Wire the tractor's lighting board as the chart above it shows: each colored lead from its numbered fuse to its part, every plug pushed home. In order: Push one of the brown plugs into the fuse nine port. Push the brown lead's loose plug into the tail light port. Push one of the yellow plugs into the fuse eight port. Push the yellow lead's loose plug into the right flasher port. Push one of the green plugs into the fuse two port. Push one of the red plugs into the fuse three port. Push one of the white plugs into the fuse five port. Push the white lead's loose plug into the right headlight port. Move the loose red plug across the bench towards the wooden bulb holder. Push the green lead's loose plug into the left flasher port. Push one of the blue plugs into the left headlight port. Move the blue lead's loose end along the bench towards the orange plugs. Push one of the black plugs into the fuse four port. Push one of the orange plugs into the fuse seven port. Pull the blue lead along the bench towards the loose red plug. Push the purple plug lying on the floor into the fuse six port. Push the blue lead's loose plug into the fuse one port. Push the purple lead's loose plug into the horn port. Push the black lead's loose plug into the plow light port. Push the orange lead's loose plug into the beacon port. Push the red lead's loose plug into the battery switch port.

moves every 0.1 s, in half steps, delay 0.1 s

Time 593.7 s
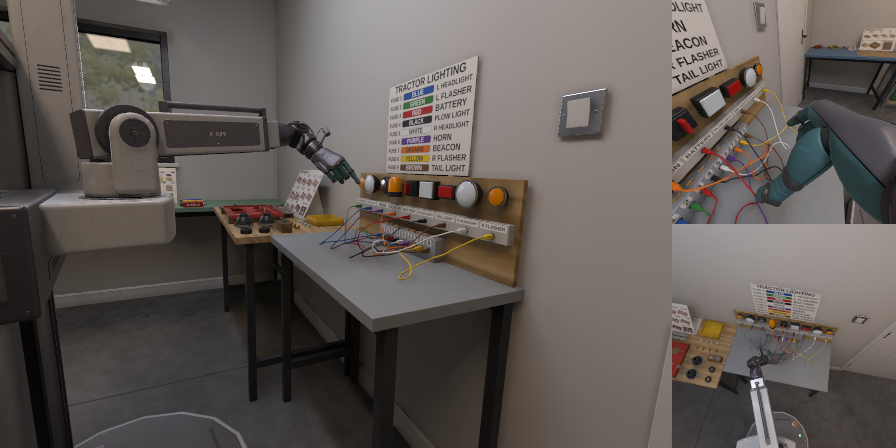C509 R510511521557577527542500409065t515490622i516603619m506536587r492532578l482532571e451477512

hold
hold
hold
hold
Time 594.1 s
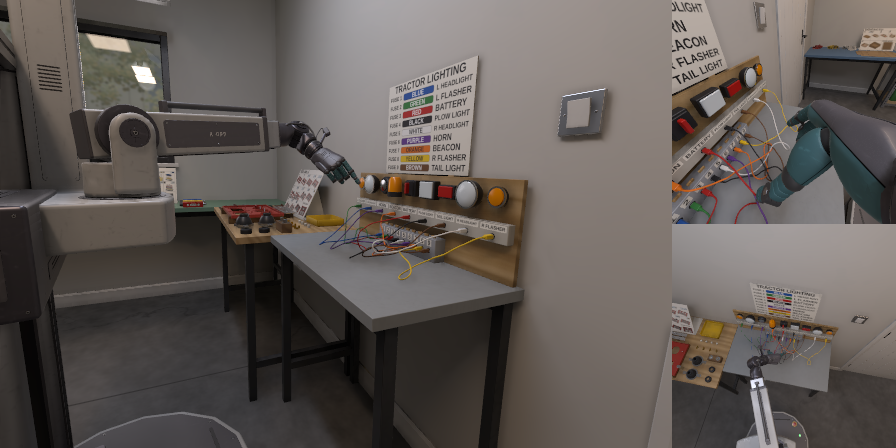C509 R510511521557577527542500409065t515490622i516603619m506536587r492532578l482532571e451477512

done
